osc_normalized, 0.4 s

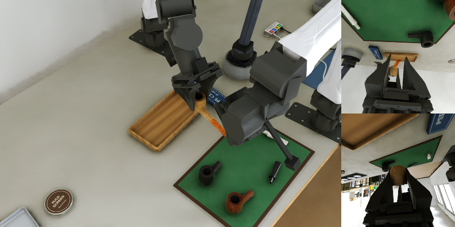R 282 40 110, 17 59 -79, -96 28 0, 36. L 317 178 109, -13 -54 -83, 96 -27 3, 35. Camera 782 394 772, -49 -44 -75, -63 78 -4

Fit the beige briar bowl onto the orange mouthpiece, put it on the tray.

[-0.045, -0.118, -0.035, -0.011, 0.008, -0.362, 0.15, 0.019, 0.504, 0.084, 0.047, -0.137, 0.042, 0.06]
